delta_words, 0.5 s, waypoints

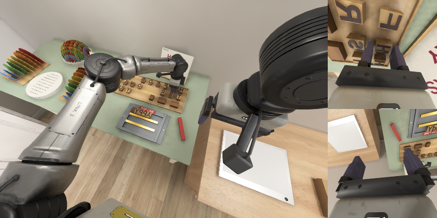R 146 250 94, 0 100 0, -93 0 36, 94. L 70 537 438, 0 100 0, 33 0 94, 41. Camera 568, 0 88 47, 100 0 0

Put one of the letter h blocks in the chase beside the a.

R right 0 L up 8 cw 1 close 16
